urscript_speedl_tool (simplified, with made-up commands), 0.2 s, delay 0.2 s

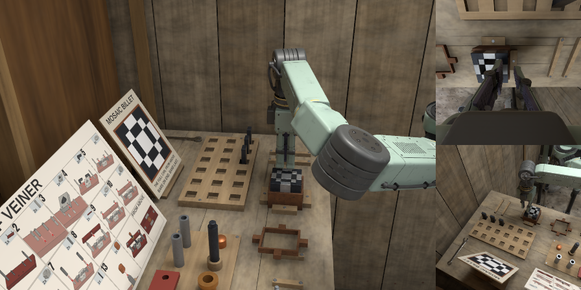R 145 577 973, 0 100 0, 19 0 98, 22. Base. Camera 675, -2 48 88, 100 4 0

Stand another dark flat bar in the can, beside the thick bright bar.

speedl(in_tool([0.108, 0.187, -0.008, 0.00, 0.00, 0.00]), a=5)
rq_move(175)
set_base([0.000, 0.000, 0.00])
